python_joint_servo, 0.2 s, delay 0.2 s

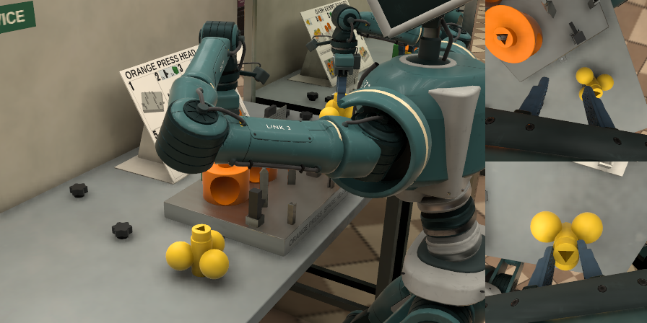R joints 111 83 -93 123 -78 104 15, 333 -358 163, -1 -1 -100, 44 -90 0, 34. L joints 111 58 -85 123 -68 102 -67, 344 216 210, 0 0 -100, -71 71 0, 52. Torso joints 364. Base. Camera -236 1103 644, 47 -79 -40, -86 -52 1
right.servo_j([1.934, 1.449, -1.625, 2.149, -1.360, 1.814, 0.270])
right.gripper.move(0.034)
left.servo_j([1.937, 1.010, -1.484, 2.152, -1.184, 1.784, -1.166])
left.gripper.move(0.052)
torso.move(0.364)
base.move(0.000, 0.000, 0.000)

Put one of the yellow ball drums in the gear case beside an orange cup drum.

right.servo_j([2.045, 1.193, -1.645, 2.230, -1.199, 1.754, 0.669])
right.gripper.move(0.000)
left.servo_j([1.937, 1.011, -1.483, 2.153, -1.183, 1.784, -1.166])
